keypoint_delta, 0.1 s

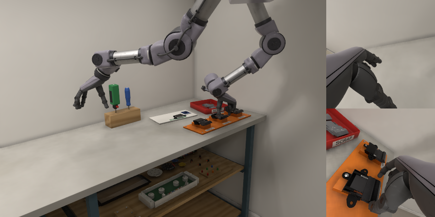R 317 450 1333, 0 100 0, 86 0 51, 40, tips 15 9 124, 24 84 126, 5 44 74, -11 40 66, -27 38 59. L -309 302 1079, 0 100 0, 98 0 -19, 96, tips 15 12 123, 26 -105 124, 5 -106 125, -16 -106 122, -40 -102 103. Base. Camera 1298, -1 29 96, 100 3 0

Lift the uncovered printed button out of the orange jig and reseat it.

R500500500503500502495501497t500502500i500497500m500500499r500500500l500500500 L500500500 B500500500
